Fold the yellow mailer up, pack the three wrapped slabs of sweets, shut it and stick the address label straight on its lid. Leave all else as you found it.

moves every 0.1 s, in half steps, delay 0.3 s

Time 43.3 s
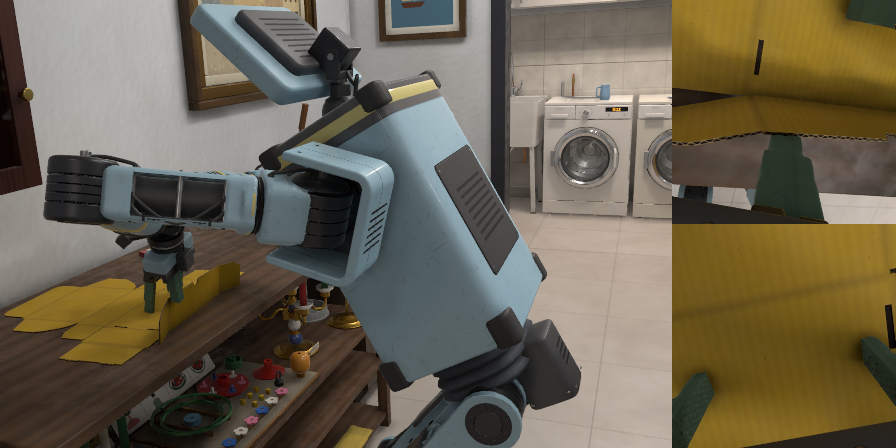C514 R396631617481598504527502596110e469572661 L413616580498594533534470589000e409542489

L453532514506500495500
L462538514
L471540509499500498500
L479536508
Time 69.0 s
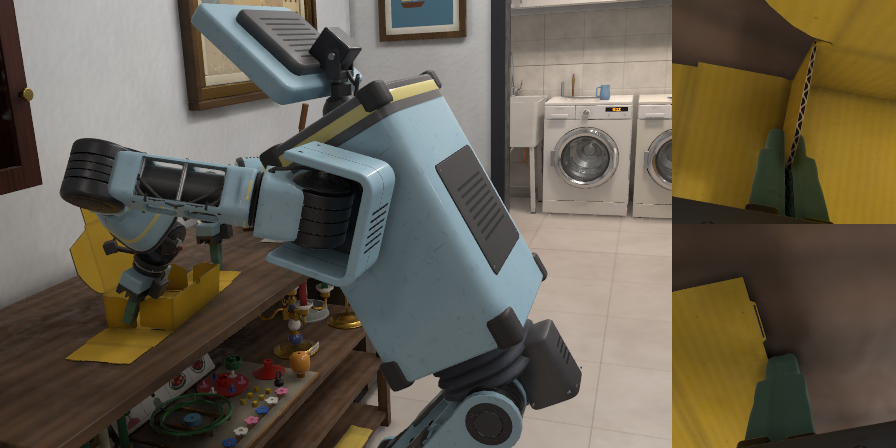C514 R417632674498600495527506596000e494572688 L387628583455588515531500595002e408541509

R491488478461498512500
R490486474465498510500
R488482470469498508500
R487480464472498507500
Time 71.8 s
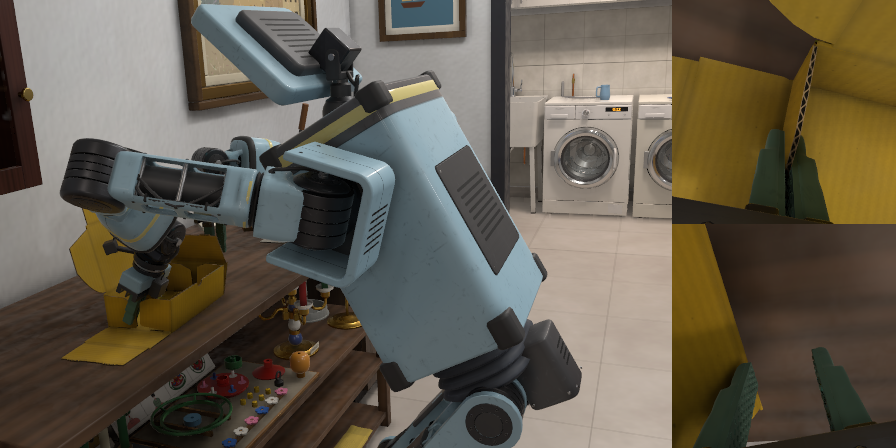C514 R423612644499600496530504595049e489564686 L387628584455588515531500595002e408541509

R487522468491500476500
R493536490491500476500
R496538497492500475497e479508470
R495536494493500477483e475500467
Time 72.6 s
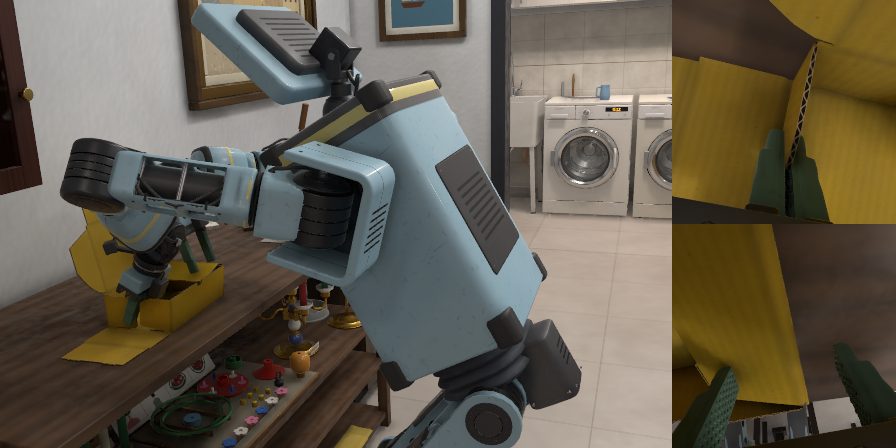C514 R418616628530595490530500595064e471565667 L387628584455588515531500595002e408541509

R499528503499502489500 L498524496499500498500
R499514503499500494490 L499514498
R500504509501498497483 L500504500500500496500
R503502510502498499490 L501496502499500494500
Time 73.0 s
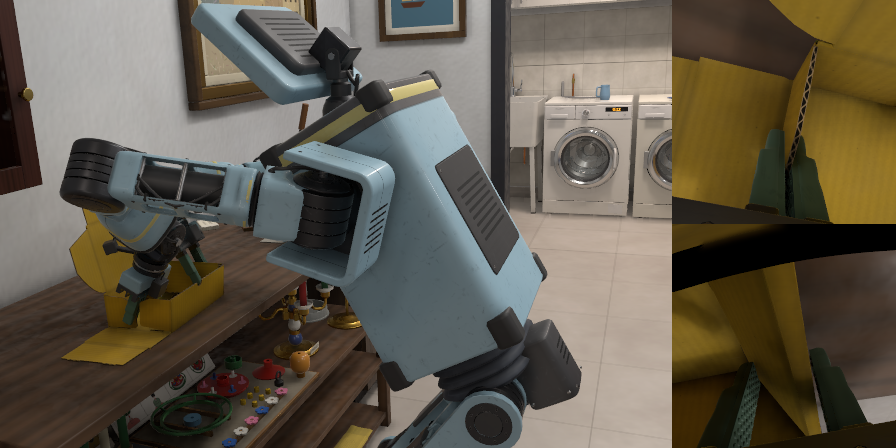C514 R418624628541590486531501595033e468569661 L387628584455588515531500595002e408541509

R503502507502498499492
R503502505502500499492 L501496502
R502504504502500499493 L501498502
R502504504502498499494
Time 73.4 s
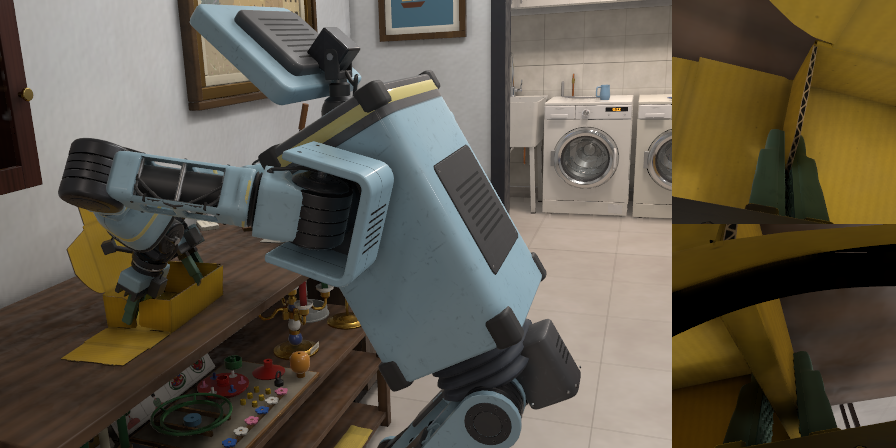C514 R418626629543589486531501595016e468570661 L387627583457589514531500595002e408541509

R501504502502498499494
R502504499504498498495
R502504499
hold
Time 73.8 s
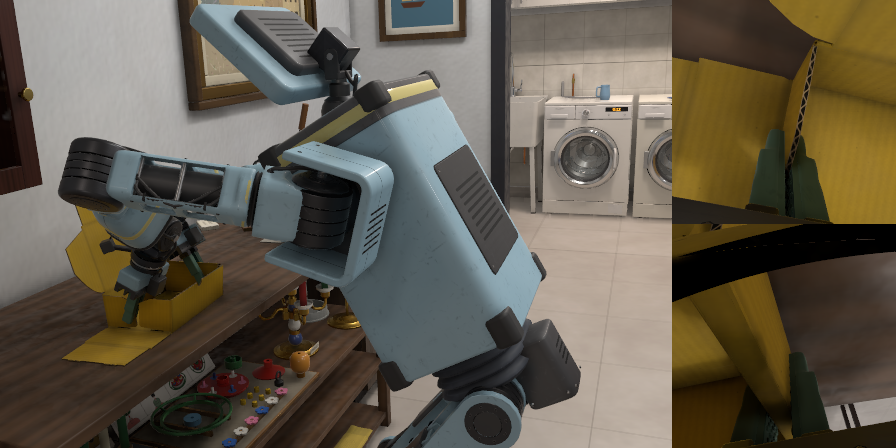C514 R418626630542589485531501595010e468570662 L387627583458590514531500595002e408540508

R500506500502498499508
R502518499
R502532499
R502534499501500497508
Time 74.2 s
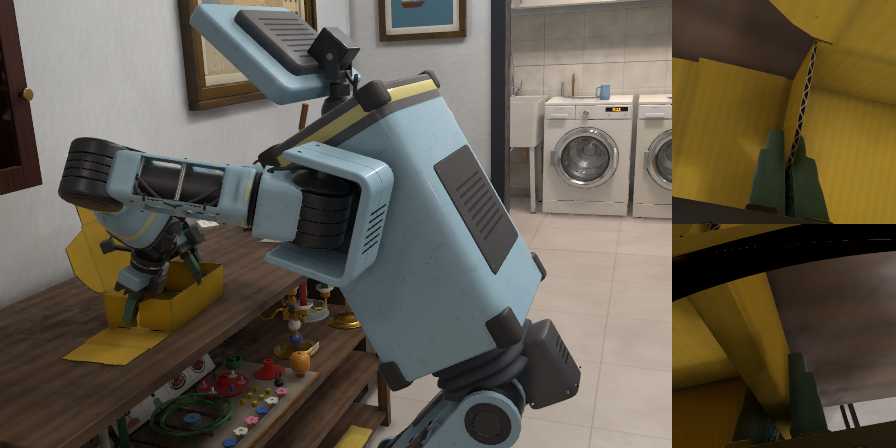C514 R418626630543589485531501595009e468570662 L387627583458590514531500595002e408540508

R502528499
R502526499501498497500
R504528500
R506532499
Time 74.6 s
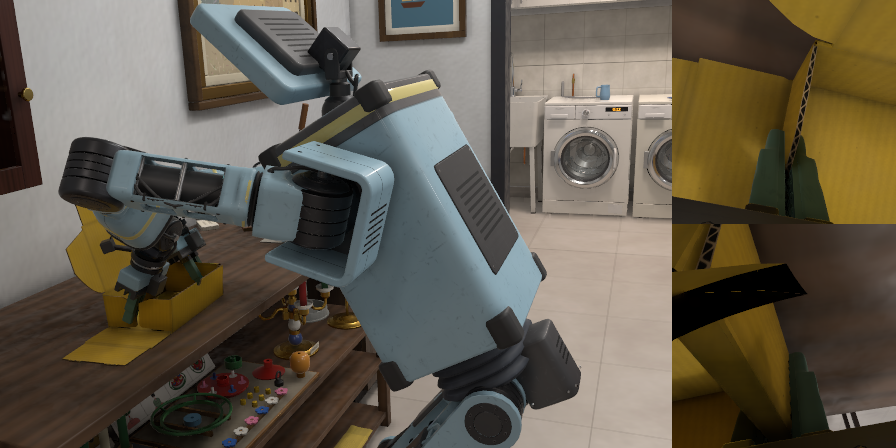C514 R418629630542590486531501595010e468571661 L388627583458590513531500595002e408540509

R506532499
hold
R508530498
hold
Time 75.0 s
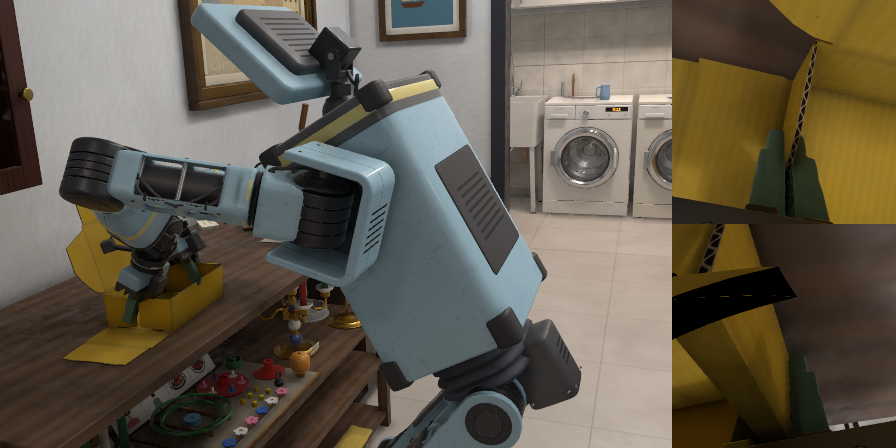C514 R417630631539591487531501595010e469571662 L388627583458590513531500595002e408540509

hold
hold
R510532497
R510536497
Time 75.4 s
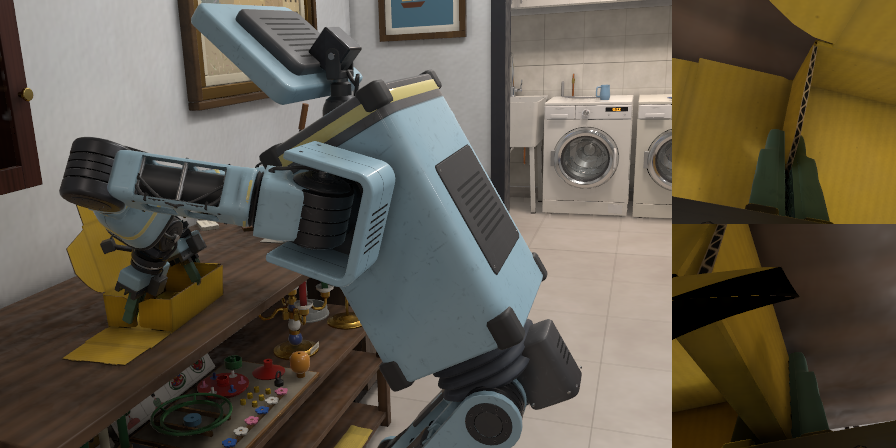C514 R417630631538592487531501595010e469571662 L388627583458590513531500595002e408540509

R510538497
hold
hold
R512538497
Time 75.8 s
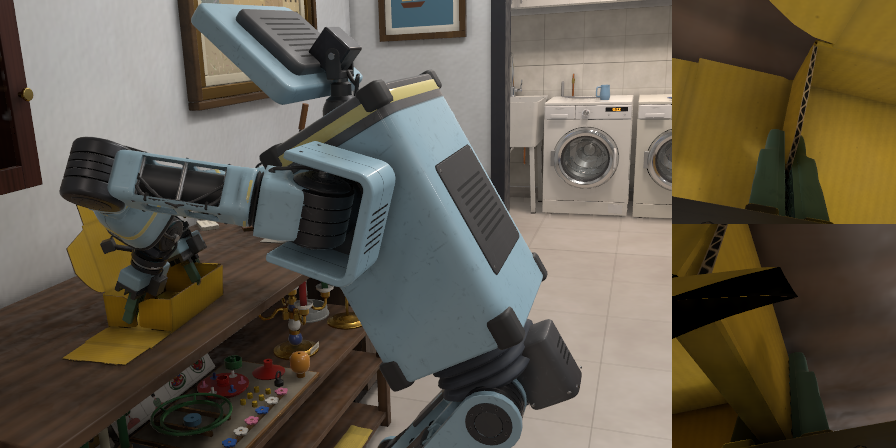C514 R417630631537592487531501595010e469572662 L388627583458590513531500595002e408540509

L496504502500500500500
hold
hold
hold
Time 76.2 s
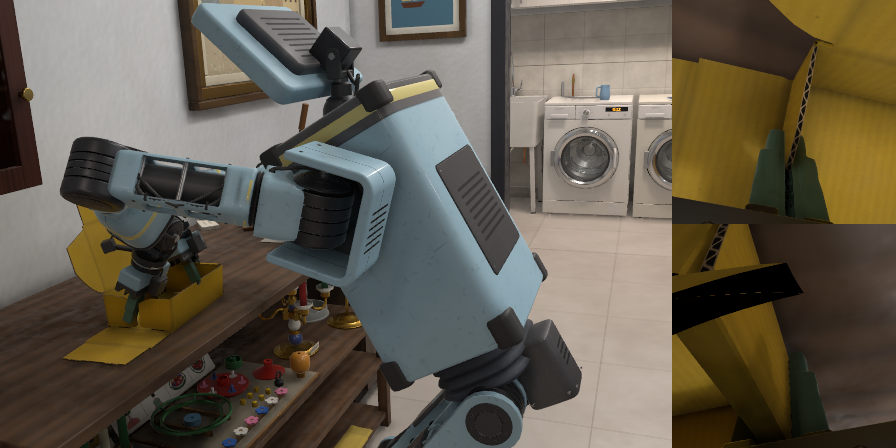C514 R417631631536593488531501595010e469572663 L388627583458590513531500595002e408540509

L496504502
hold
hold
hold
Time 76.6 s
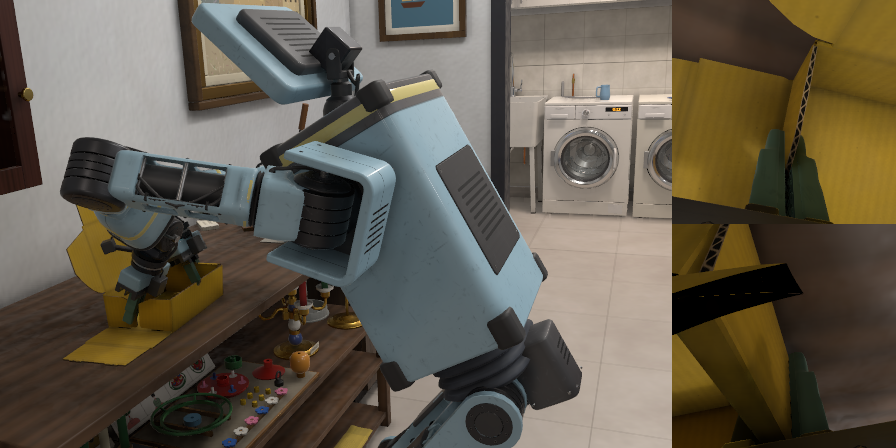C514 R417631631536593488531501595010e469572663 L388627583458590513531500595002e408541509

L496502502500500500512
R512538497
hold
hold
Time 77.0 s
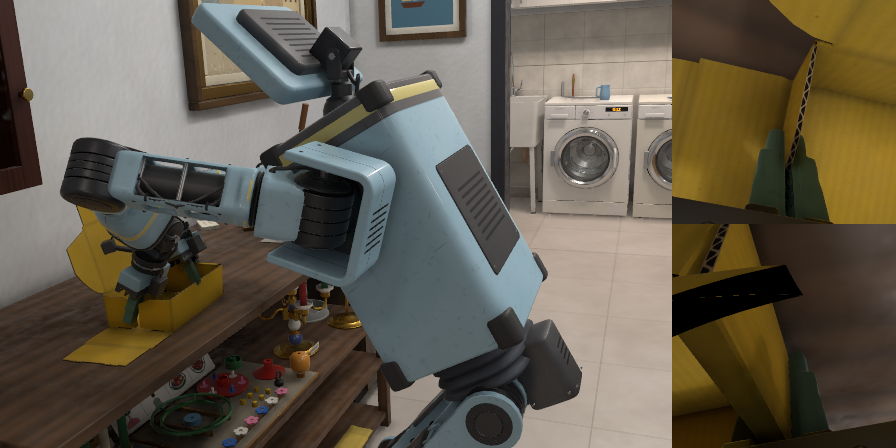C514 R417631631536593488531501595010e469572663 L388627583458590514531500595002e408541509

R512540497
L510468497
L532420489501500497495
L529416477496500482500
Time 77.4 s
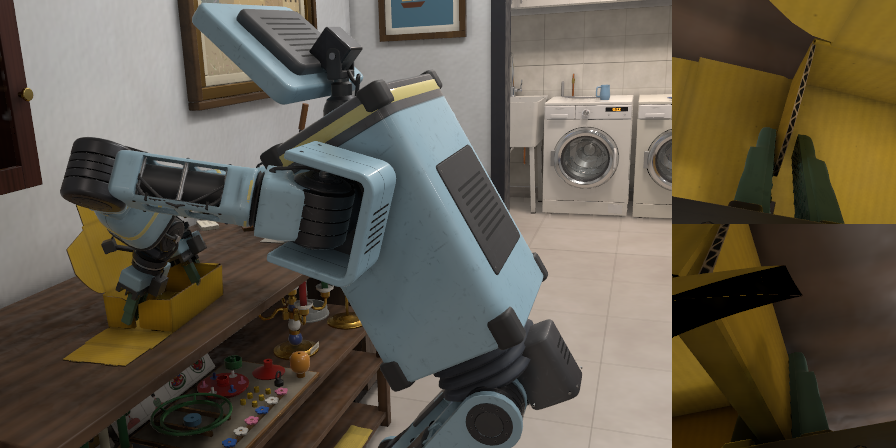C514 R417631631535593488531501595010e469572662 L388627583457589514531500595014e408541509

L509448464486500462487
L493474459482500449500
R513540496 L490482456482502444500
L482496440488502457500
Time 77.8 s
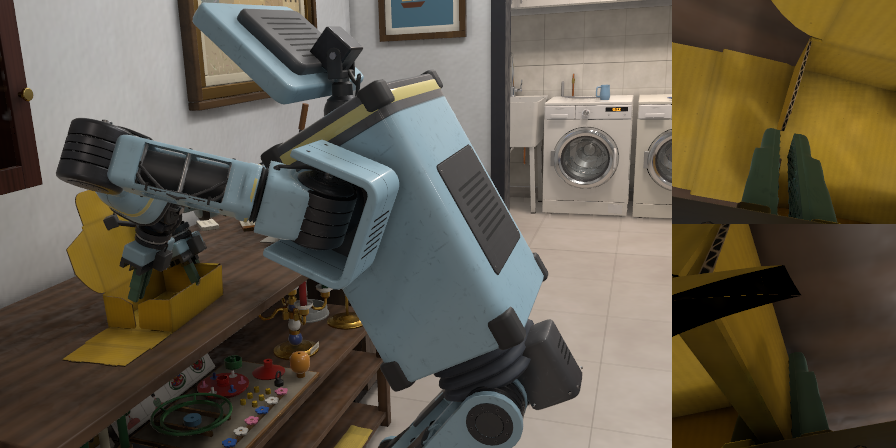C514 R417631631535593488531501595010e469572662 L394613579465593512531500595002e410533503

L468512420493500477500e502514444
L458528403
L452536396498500496500
L455548402
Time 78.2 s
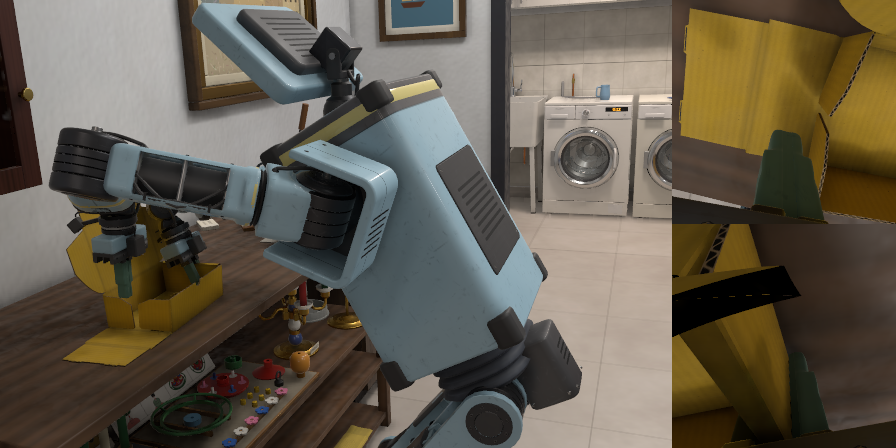C514 R417631631535593488531501595010e469572663 L391610567497600502532499595000e410535496

L458556412
L470564443e504526471
L483572475
L492564497
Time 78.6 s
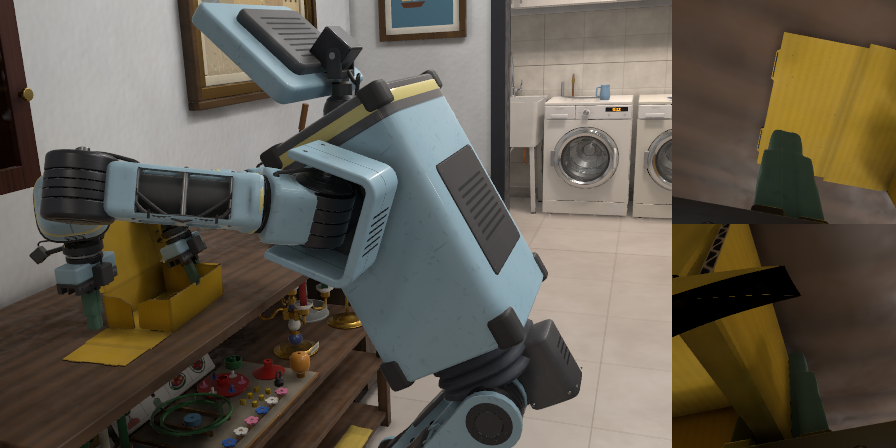C514 R417631631535593488531501595010e469572663 L383618545500600501532499595000e412540479

L495550503
L495530503
hold
hold
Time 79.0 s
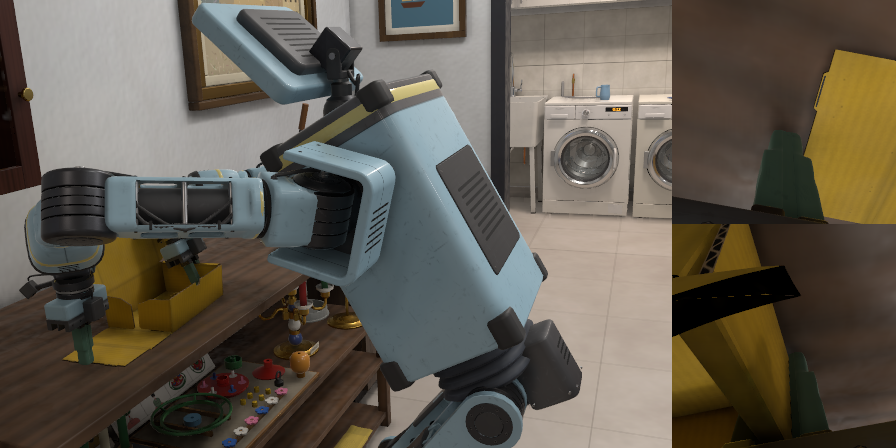C514 R417631631535593488531501595010e469572663 L380631540500600501532500595000e412546476

L502508514
L505506524
L504504522
L499502512502498499500
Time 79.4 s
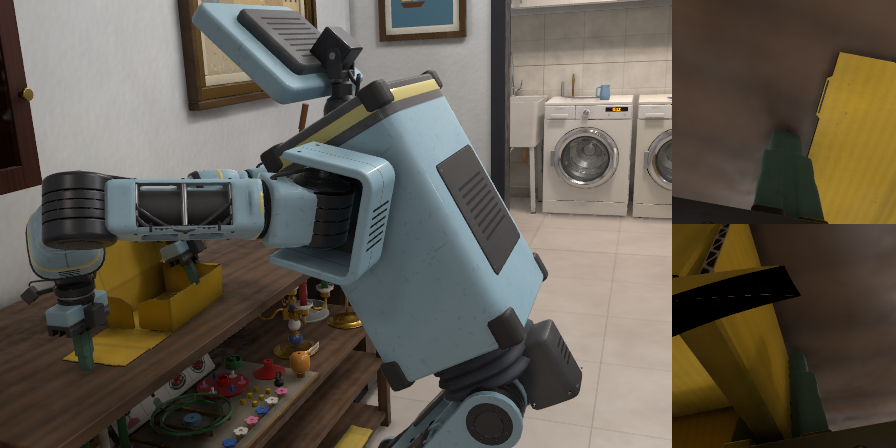C514 R417631631535593488531501595010e469572662 L380633540499600500531500595000e411547477

L498500510512500497500
L499496512521500492500
L500494513529500491500
L500492513534500488500
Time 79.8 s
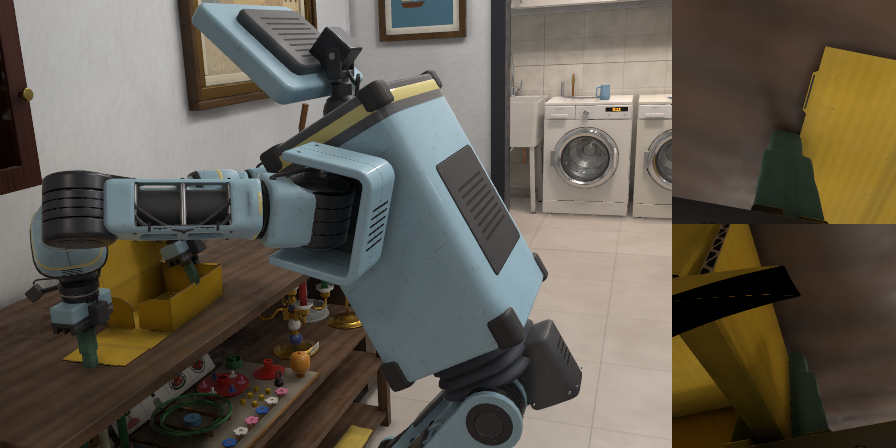C514 R417631631535593488531501595010e469572663 L381633542500600501531499595000e411547478

L501492515538500486500
L502492517539500488500
L501490520537500489500e517518465
L503486525534502488500
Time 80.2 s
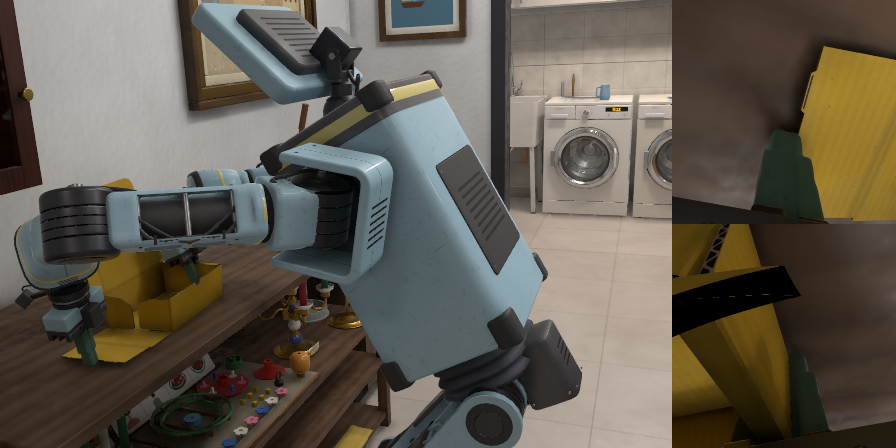C514 R417631631535593488531501595010e469572663 L381631543507598521530478593000e413551470

L505482529531502490500
L505480533525500492500
L507476539
L509474542504502498500
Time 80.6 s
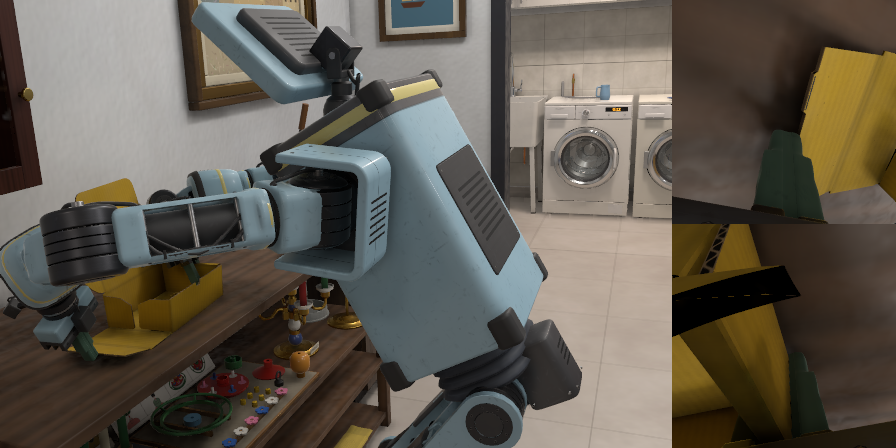C514 R417631631535593488531501595010e469571663 L382628543514589544528454584000e417555462

L514478551507502497500
R513542496 L520488555517500494500
L525500548521500492500
L531506536517500494500
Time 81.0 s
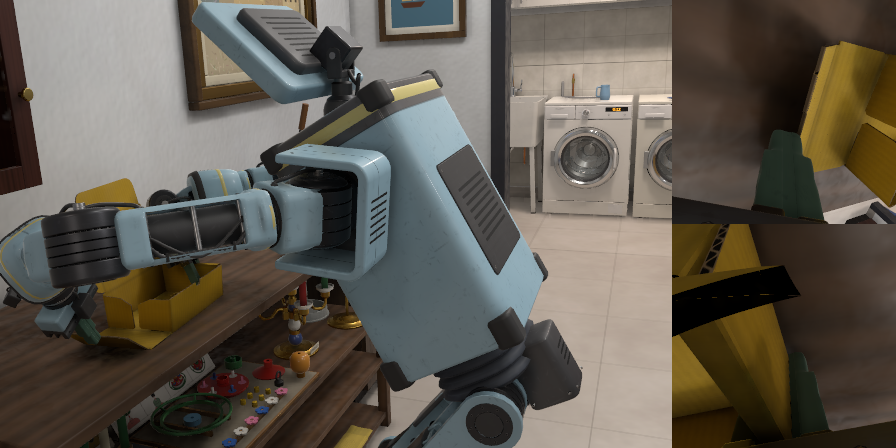C514 R417631631535593488531501595010e469572663 L383621548516585550527447581000e418555460

L539524526
L541536511496502500500e500498500
L537538498480502505500
L530536492470502508500
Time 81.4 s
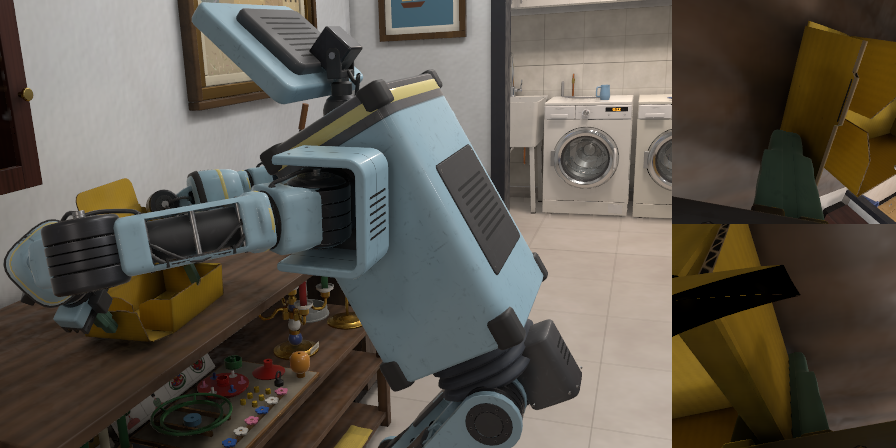C514 R417631631535593489530501595010e470571663 L389621557518578560524437574000e418558461

L518524496478502504500
L506512499
hold
hold
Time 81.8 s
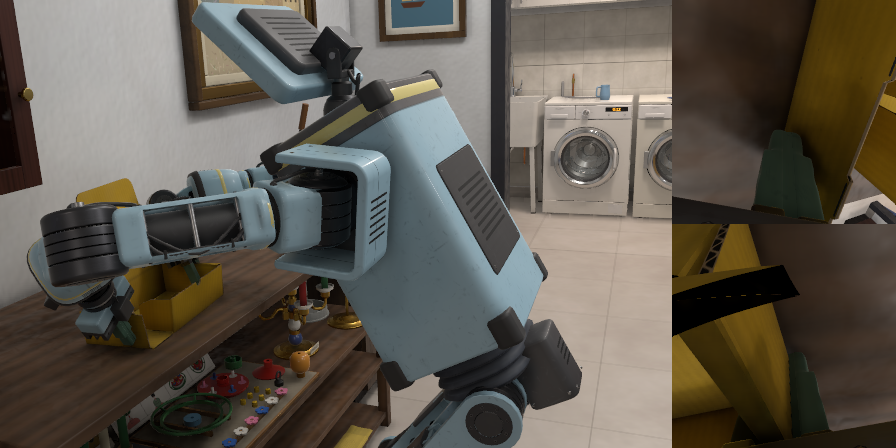C514 R417631631535593489530500595010e469571663 L396628555515586549527449582000e417555462

hold
hold
hold
hold
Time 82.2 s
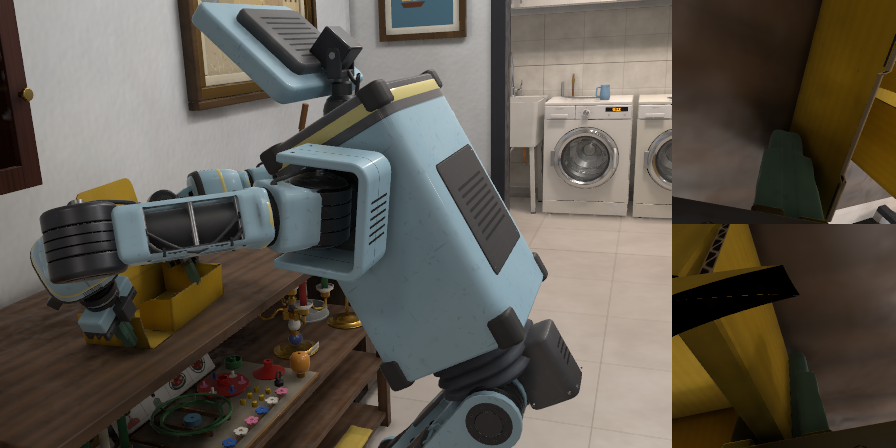C514 R417631631535593489530500595010e469571663 L397628555514587547527450582000e417554463

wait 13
L507484510482500504510
L514460515464498508520
L511444523455498513500
R513542494494504478508 L509442527451500514524e477418595
R514542493494504478500 L510442540453500514500
R514542493494504478508 L512450552458500509517
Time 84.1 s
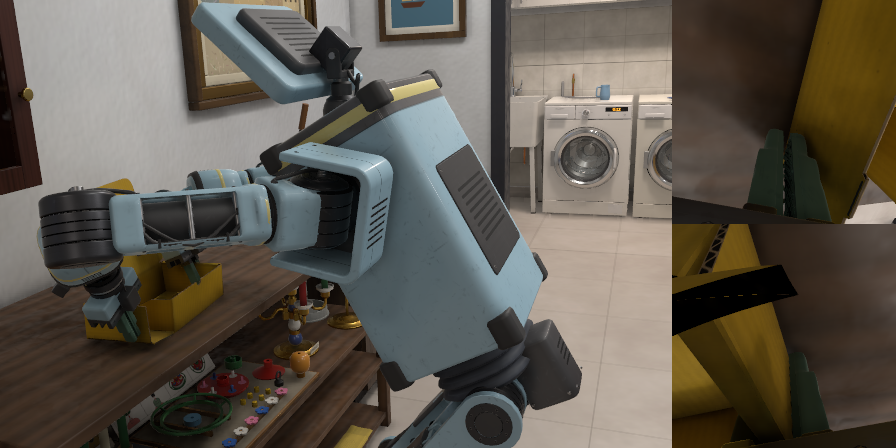C514 R417631631535593489529500596010e469571663 L398624556511592537528462588011e415549467

L513466565471502500500
L516482570485502492517
L513498565492500484500
L510510553494500478516
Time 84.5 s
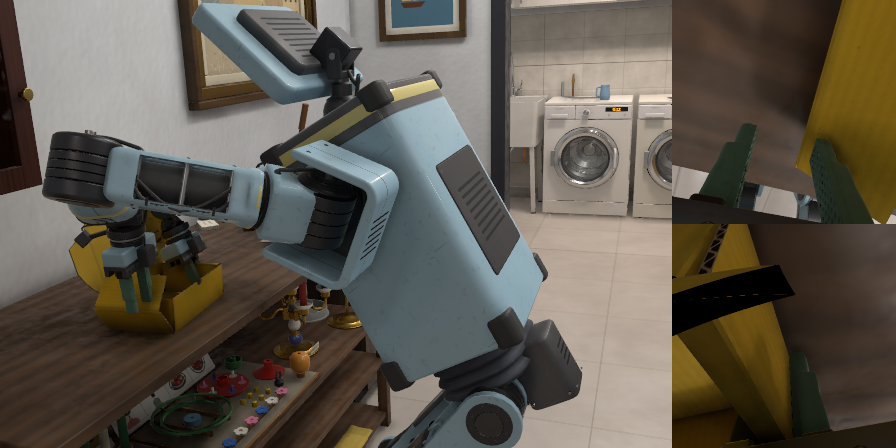C514 R417631631535593489529500596011e469571663 L401611564501600505529495596049e411534489

L504524531493500477500e495524549
L497536512492500475500
L495538504492500475497
L495536507493500477484
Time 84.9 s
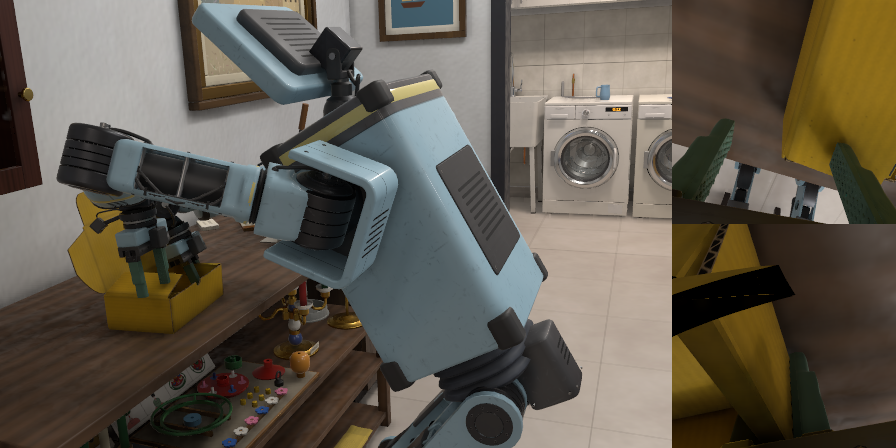C514 R417631631535593489530500595011e469572662 L405609577511599497530500596079e409535505

L497540508492500479500
L495546504494500483481
L495546503495500485500
L493540499496500487479
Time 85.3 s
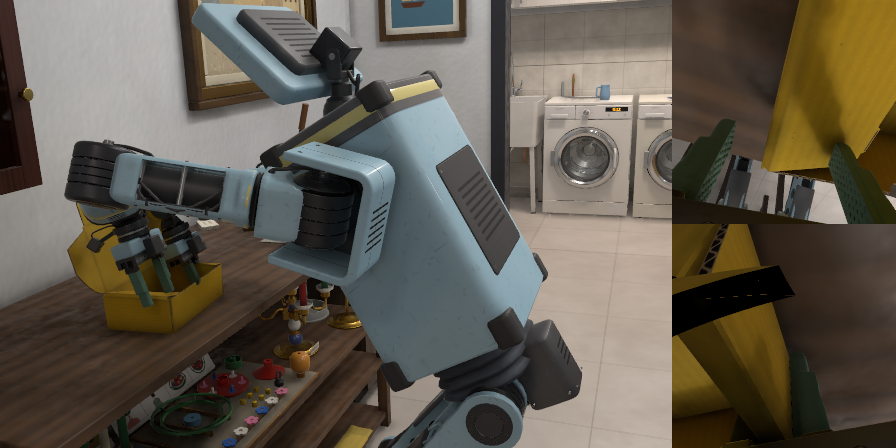C514 R416631631535593489530500595010e469572663 L406616579529595492530499595064e408543512

L494528501496500491500
L496512500497500495482
L493504495498500496500
L492504493499500498490
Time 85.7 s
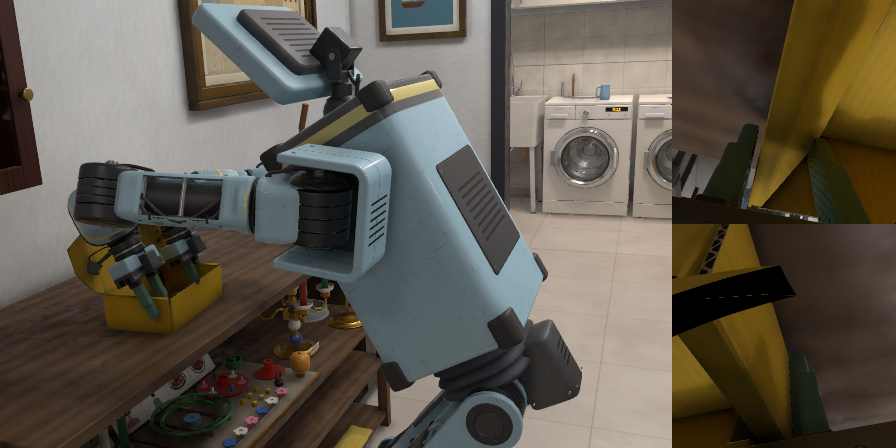C514 R416631631535593488530500595010e469572663 L406624580541591488530499595031e408551517

L492506493496500500490
L492506493496500500490
L494508492496500500490
L496510495495500503491
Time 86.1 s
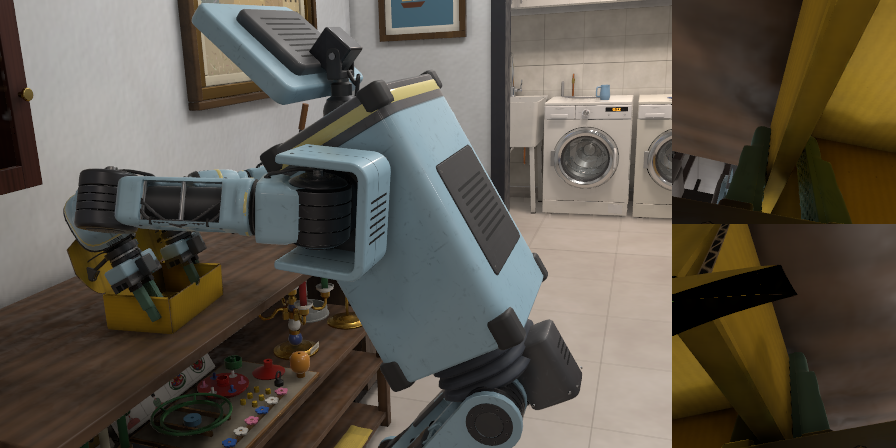C514 R416631631535593488531500595010e469572663 L406625579544589489530497595020e408553517

L494510496495500503492
L494510496494500501493
L495510498496498500494
L496510502496500502495
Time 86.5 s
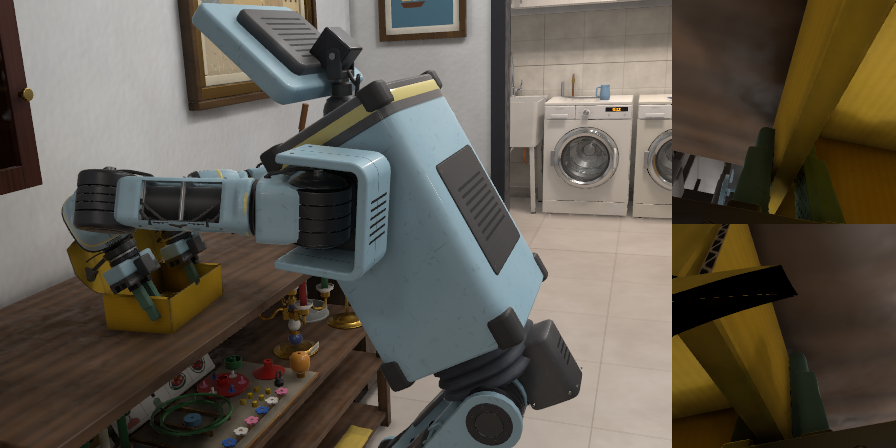C514 R416631631535593488530501595010e469572663 L405624578543589489530497595014e408552516

L496510502498500501495
hold
hold
hold
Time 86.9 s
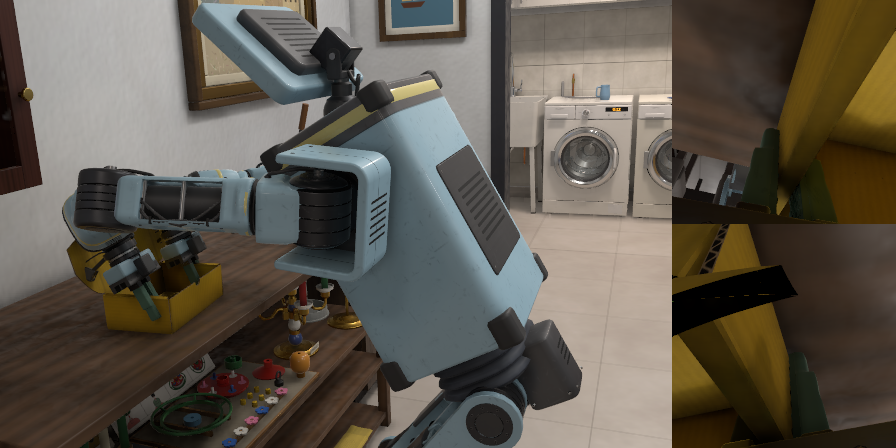C514 R416631631535593488530501595010e469572663 L405624577543589487530499595009e408552516

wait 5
L496512502500500500508
L496522502
L496536502
L496538502499500498508
L496530502
L496524502
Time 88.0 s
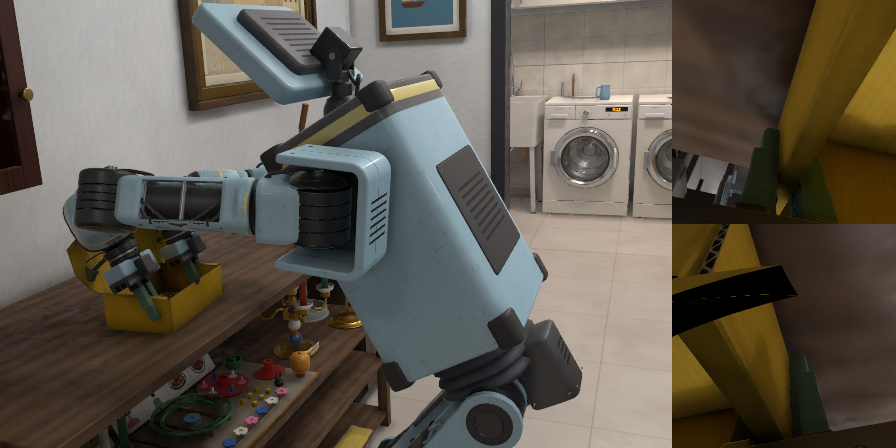C514 R416631631535593488530501595010e469572663 L405625577543590487530500595010e408553517

L496524502
L498528501
L498532501
L500534500499498494500
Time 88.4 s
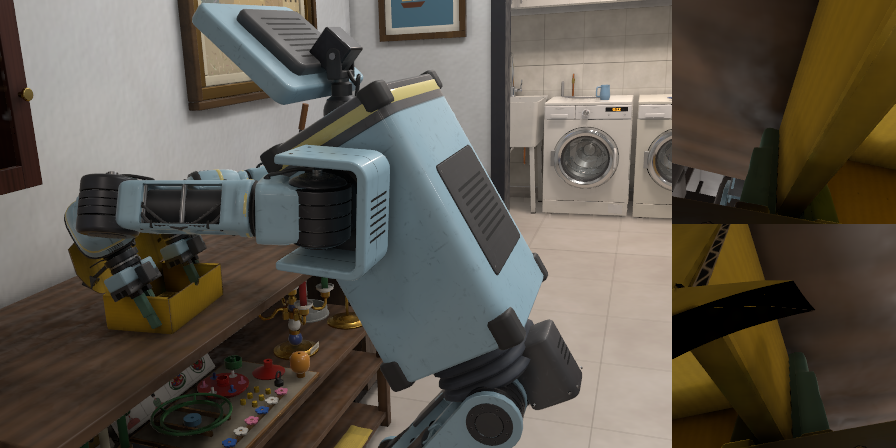C514 R416631631535593488530501595010e469572663 L405629578542590487530500595010e408555517

L502536499
R513544496 L504536500
L504536500
L504538500
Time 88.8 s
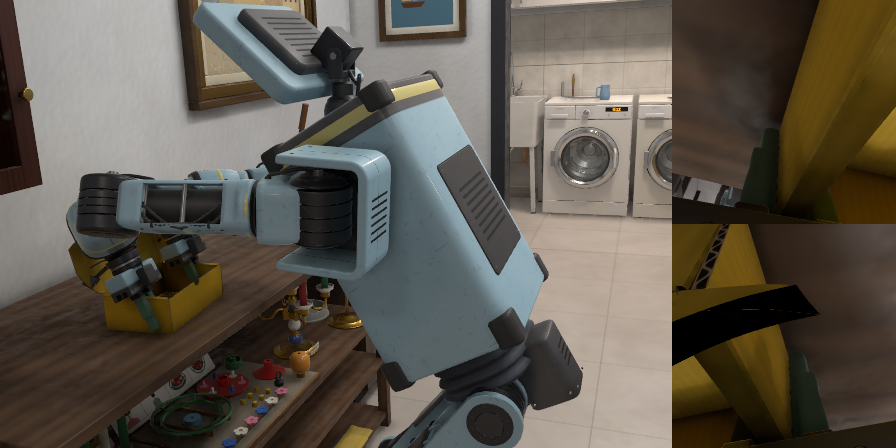C514 R416631631535593488530501595010e469572662 L404630578539591488530500595010e408555517

hold
L506538499
hold
hold
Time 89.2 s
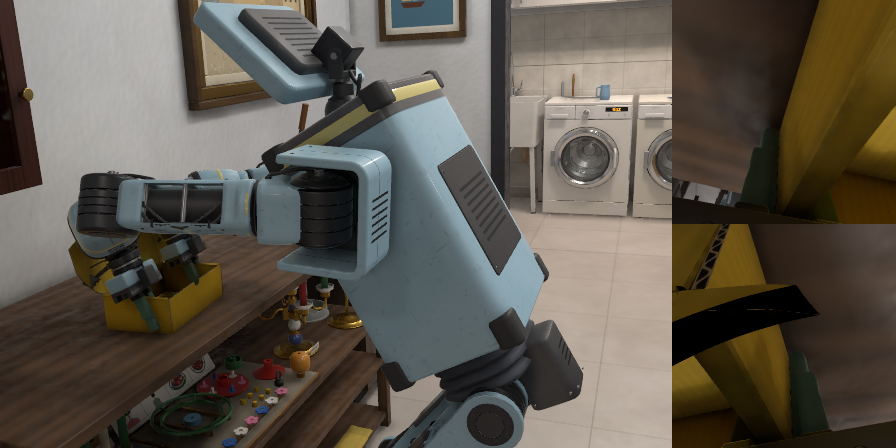C514 R416631631535593488530501595010e469572662 L404630578537592488530500595010e408555517

hold
hold
hold
hold
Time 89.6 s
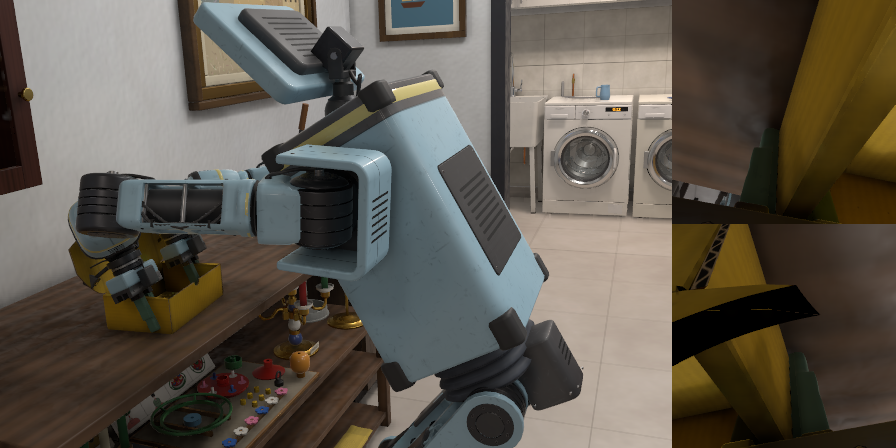C514 R416631631535593488530501595010e469572662 L404631578537592489530500595010e408555516

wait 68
R513528498494500478512 L505516497495498485512
R510508497495500480517 L503490496496498487517
R510468497499500494500 L496448497501500497500
R510424497505500511509 L491408500506500517513
R523394507509500522500 L498394481509500527500
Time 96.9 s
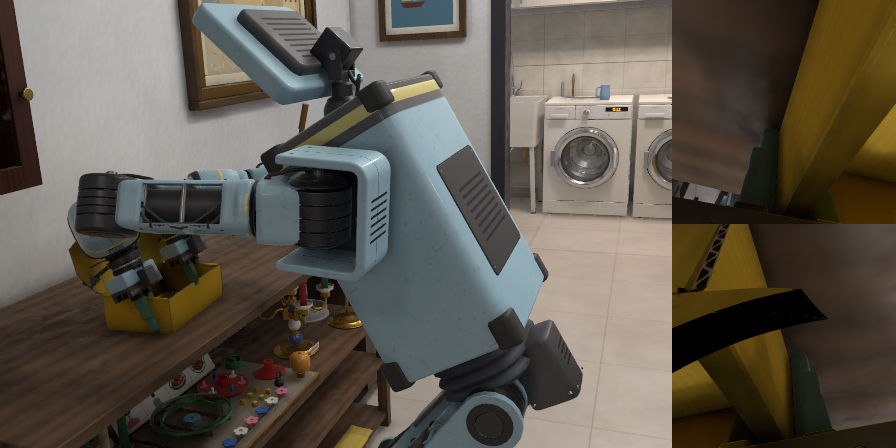C514 R417631631535593488530501595020e469572662 L404630578537592488530500595018e408554516

R545396520509502524500 L510406451508502525500e512416419
R570418540508504521510 L518430418507504519512e517432396
R598444555505504511500 L528454393506504513500e522456376
R614464563503504505510 L537472378503504507508
